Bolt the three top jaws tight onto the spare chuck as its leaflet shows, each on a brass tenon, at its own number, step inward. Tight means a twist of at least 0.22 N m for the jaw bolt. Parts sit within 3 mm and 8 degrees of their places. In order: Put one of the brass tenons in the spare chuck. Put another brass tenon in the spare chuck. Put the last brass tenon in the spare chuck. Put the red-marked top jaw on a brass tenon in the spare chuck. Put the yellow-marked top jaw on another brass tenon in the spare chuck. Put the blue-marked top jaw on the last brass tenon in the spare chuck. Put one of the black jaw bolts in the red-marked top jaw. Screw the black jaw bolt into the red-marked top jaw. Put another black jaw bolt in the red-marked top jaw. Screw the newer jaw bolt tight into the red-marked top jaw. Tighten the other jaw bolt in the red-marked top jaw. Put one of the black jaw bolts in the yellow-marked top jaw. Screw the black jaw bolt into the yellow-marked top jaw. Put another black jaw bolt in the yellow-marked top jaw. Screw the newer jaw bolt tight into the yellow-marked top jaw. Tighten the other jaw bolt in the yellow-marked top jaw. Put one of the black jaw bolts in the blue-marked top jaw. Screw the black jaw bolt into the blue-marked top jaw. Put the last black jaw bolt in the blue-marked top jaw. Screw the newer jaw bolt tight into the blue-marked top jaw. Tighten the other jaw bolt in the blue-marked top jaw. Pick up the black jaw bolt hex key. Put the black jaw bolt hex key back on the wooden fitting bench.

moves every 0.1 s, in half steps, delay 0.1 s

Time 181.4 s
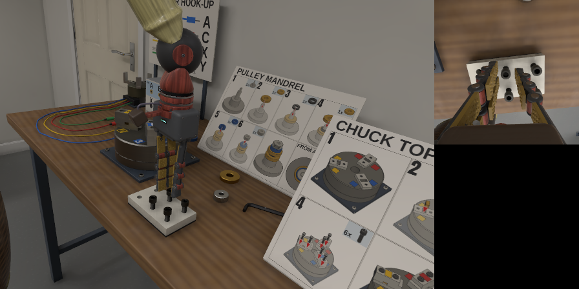C524 R484585383500600500567500426026e420435365

hold
hold
hold
hold
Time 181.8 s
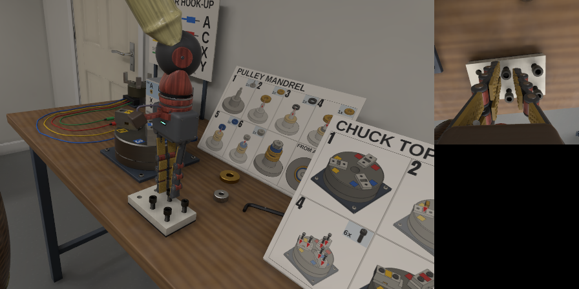C524 R484586383500600500567500426016e420436365

hold
hold
R498478500
R496456499
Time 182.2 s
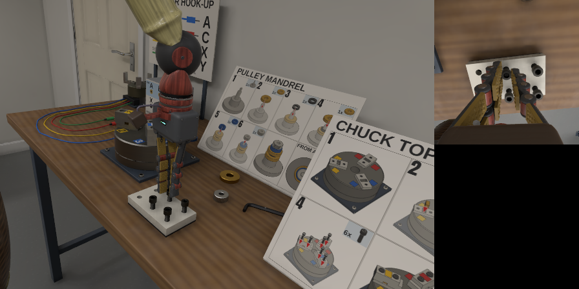C524 R484586383500600500567500426014e420436365

R495422503
R490398508500496500500
R483392519500472500500
R476402531500446502500
